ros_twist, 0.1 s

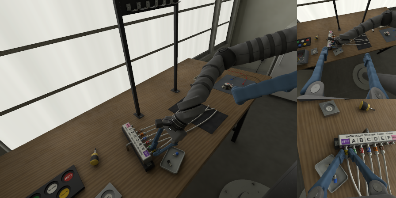R 670 75 47, 55 26 -80, 66 -72 22, 12. L 404 139 412, 47 -54 -70, -82 -55 -13, 124. Camera 562 419 584, 24 -77 -59, -97 -22 -11

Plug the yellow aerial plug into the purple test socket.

right_twist: {linear: {x: 0.005, y: -0.001, z: 0.000}, angular: {x: 0.02, y: -0.03, z: 0.01}}
right_gripper: {position: 0.022}
left_twist: {linear: {x: 0.000, y: 0.000, z: 0.000}, angular: {x: 0.00, y: 0.00, z: 0.00}}
left_gripper: {position: 0.124}
